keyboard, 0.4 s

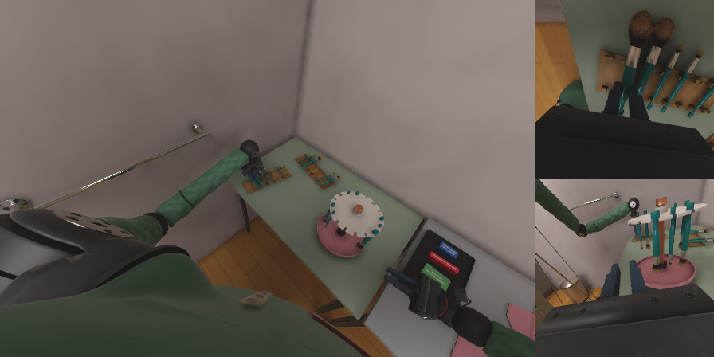R 397 648 133, -79 4 61, 61 -1 79, 18. L -83 751 627, 1 100 -1, 88 -1 48, 16. Base. Camera 1565, 0 77 64, 100 0 0

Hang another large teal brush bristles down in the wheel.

R> d40 w84 k4 q13 l6 L> d56 r44 s62 k13 q13 l10 x4
